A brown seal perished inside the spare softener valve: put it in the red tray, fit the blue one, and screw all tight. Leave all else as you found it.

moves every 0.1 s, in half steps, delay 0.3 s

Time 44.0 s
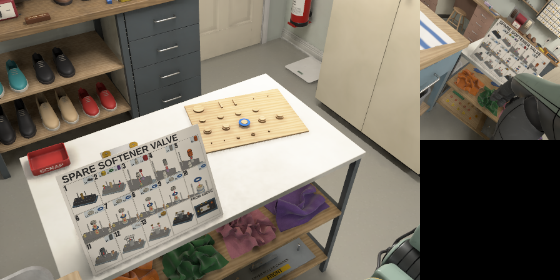C541 R515712338500600500446500584115t519487648i527625649m505626650r484626645e599687362

hold
B500500499
B500500495
B500500490
B500500485
B500500481
B500500477
B500500472
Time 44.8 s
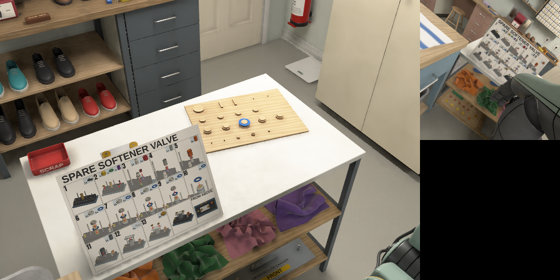C541 R514712340500600500447500585115t519487648i527625649m505626650r484626645e599687363

R500500503 B500500468
B500500464
B500500460
B500500456
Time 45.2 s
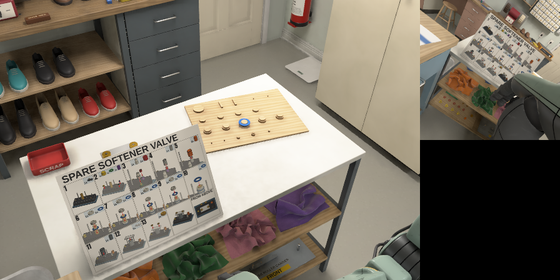C541 R512712350500600500453500588115t519487648i527625649m505626650r484626645e599687367

B500500453
B500500450
B500500446
B500500443
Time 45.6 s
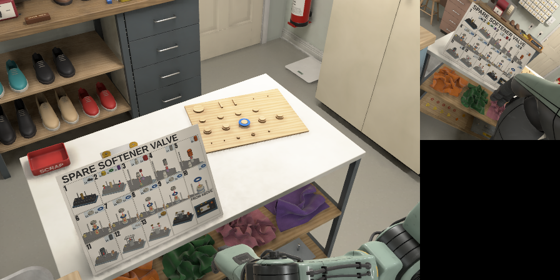C541 R510712367500600500464500593115t519487648i527625649m505626650r484626645e598687373

B500500441
B500500439
B500500437
B500500434
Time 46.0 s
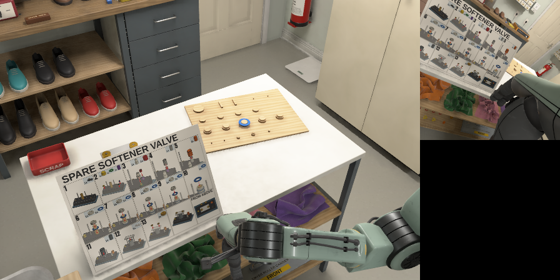C541 R511712390500600500480500598115t519487648i527625649m505626650r484626645e599687381

B500500433
B500500432
B500500431
B500500431
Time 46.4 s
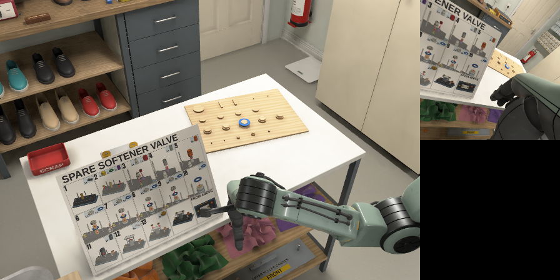C541 R517712416500600500500500600115t519487648i527625649m505626650r484626645e601687391

R502500501 B500500431
B500500430
B500500431
B500500432
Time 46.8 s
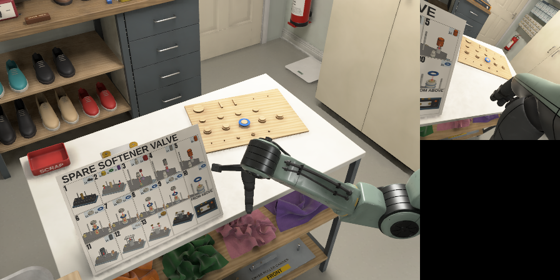C541 R529712443500600500521500598115t519487648i527625649m505626650r484626645e606687400

B500500433
B500500434
B500500436
B500500438
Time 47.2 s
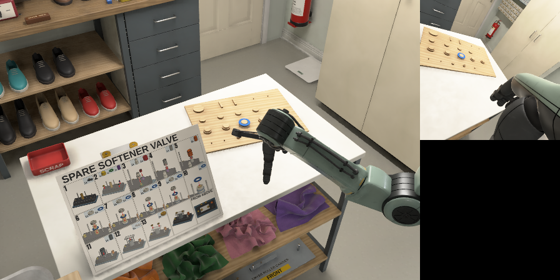C541 R547712467500600500542500591115t519487648i527625649m505626650r484626645e613687409

B500500440
B500500443
R498498499 B500500445
B500500448
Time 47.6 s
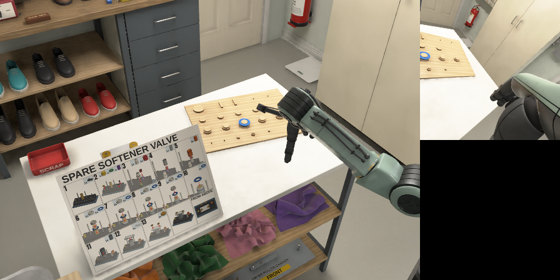C541 R568712486500600500559500581115t519487648i527625649m505626650r484626645e620687415

B500500452
B500500455
B500500459
B500500463
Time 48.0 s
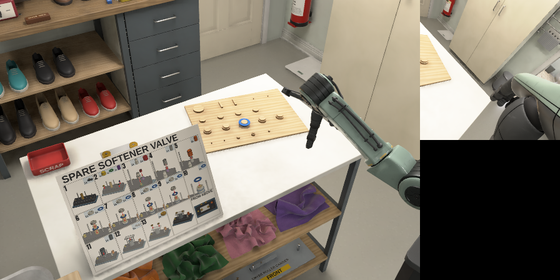C541 R588712498500600500572500569115t519487648i527625649m505626650r484626645e628687419

B500500467
B500500471
B500500475
R498500499 B500500480
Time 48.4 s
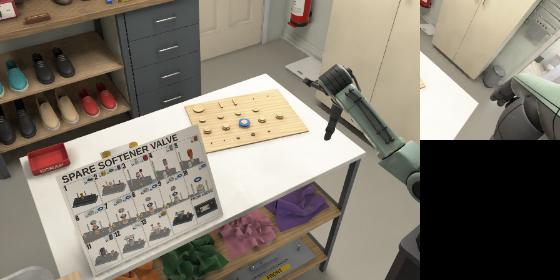C541 R604712505500600500580500560115t519487648i527625649m505626650r484626645e634687422

B500500484
B500500489
B500500493
hold
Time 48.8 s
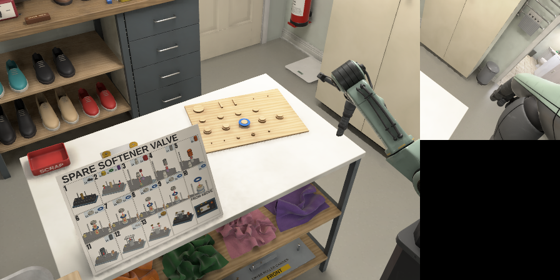C541 R615712508500600500585500553115t519487648i527625649m505626650r484626645e638687423

B502500502
B505500505
B509500507
B512500509
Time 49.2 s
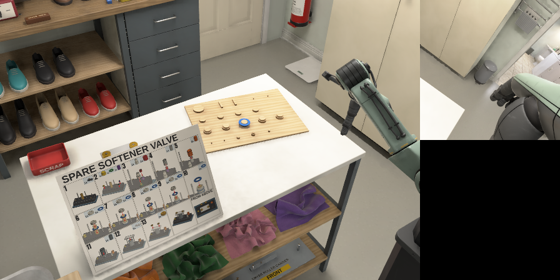C541 R618712508500600500586500551115t519487648i527625649m505626650r484626645e639687423

R502500501 B515500512
B518500514
B522500516
B525500518
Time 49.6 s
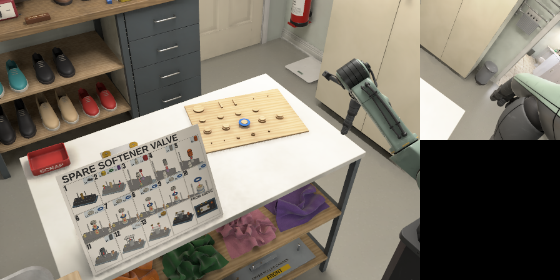C541 R619712510500600500585500553115t519487648i527625649m505626650r484626645e641687424

B527501521
R500500500 B530501524
B533501523
B536501525
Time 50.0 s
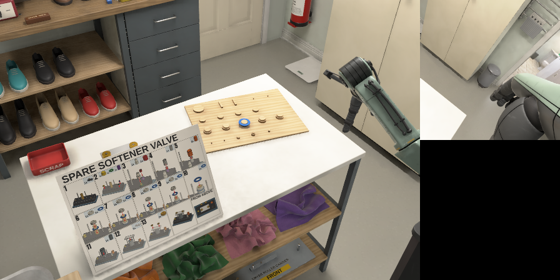C541 R620712513500600500583500556115t519487648i527625649m505626650r484626645e647687429

B539501528
B542501530
B544501532
B546502534
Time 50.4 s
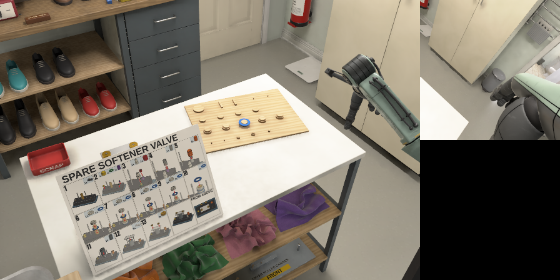C541 R621712518500600500578500563115t519487648i527625649m505626650r484626645e654687437

B548502536
B550502536
B553502538
B555502540
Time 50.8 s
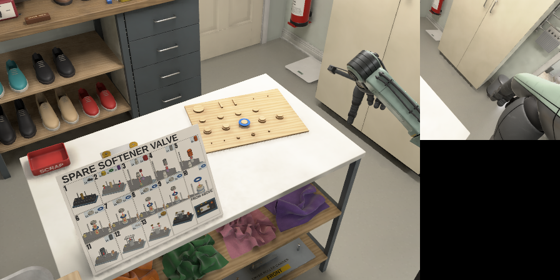C541 R623712526500600500571500570115t519487648i527625649m505626650r484626645e664687448

B557502541
B558502542
B560503544
B561503545
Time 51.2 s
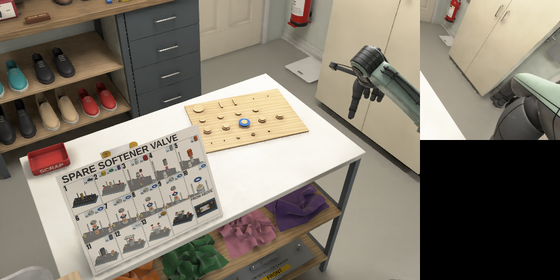C541 R625712535500600500562500578115t519487648i527625649m505626650r484626645e675687462

B562503544
B564503545
B565503546
R499502502 B565503547
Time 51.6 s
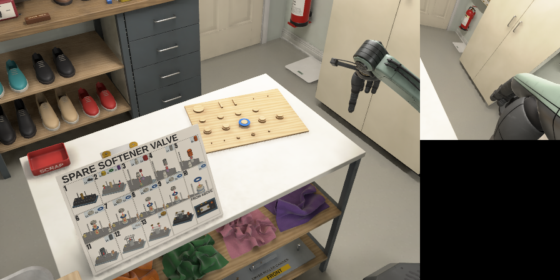C541 R625712545500600500551500586115t519487648i527625649m505626650r484626645e684687480

B566503548
R498500499 B566503548
B567503548
B567503549
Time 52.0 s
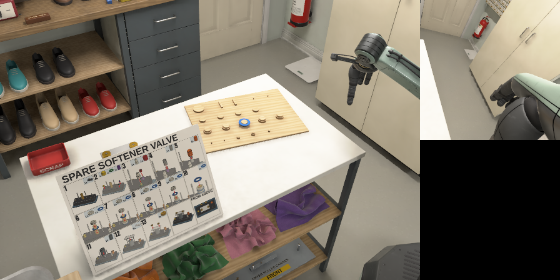C541 R624712556500600500538500593115t519487648i527625649m505626650r484626645e692687501

B567504549
B566504549
B566503546
B565503545
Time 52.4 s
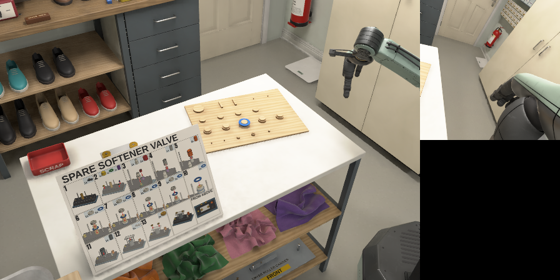C541 R620712568500600500523500597115t519487648i527625649m505626650r484626645e696687523

B565503547
B565503547
B563503546
B562503546
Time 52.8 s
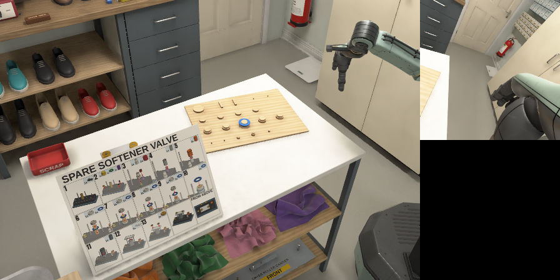C541 R615712579500600500506500600115t519487648i527625649m505626650r484626645e697687552

B561503544
B560503543
B559503542
B557503540
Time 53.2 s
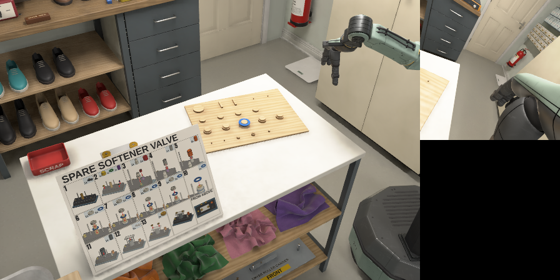C541 R610712587500600500493500600115t519487648i527625649m505626650r484626645e695687568

B554503538
B552502536
B551502534
B549502533
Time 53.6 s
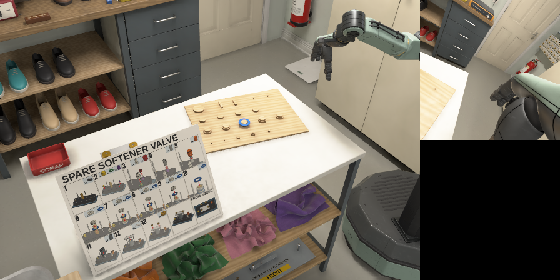C541 R603712595500600500480500598115t519487648i527625649m505626650r484626645e690687587

B546502531
R499500502 B543502529
B541501527
B538501524
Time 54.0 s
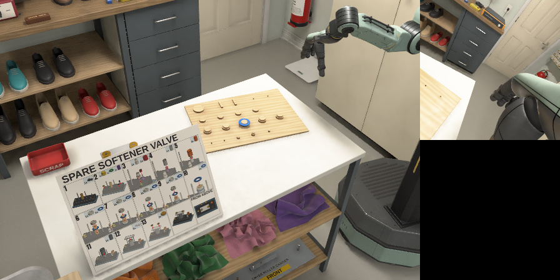C541 R596712601500600500468500595115t519487648i527625649m505626650r484626645e684687603

B536501523
B533501522
B530501519
B527501517
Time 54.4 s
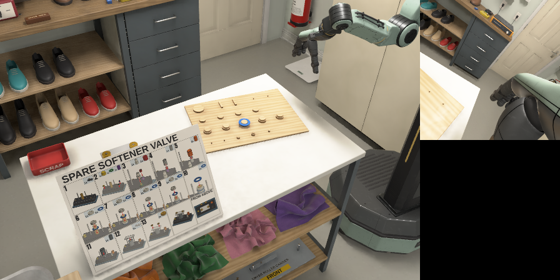C541 R590712605500600500459500591115t519487648i527625649m505626650r484626645e677687616

B524500514
R502500501 B521500512
B519500511
B515500510
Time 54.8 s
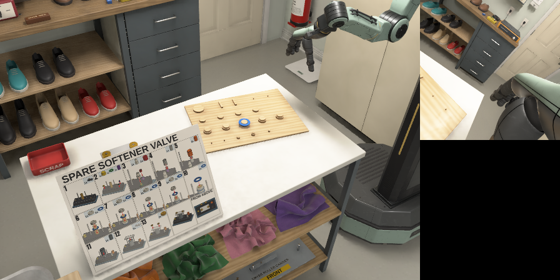C541 R585712608500600500453500588115t519487648i527625649m505626650r484626645e672687625

B512500508
B509500507
B505500505
B502500504
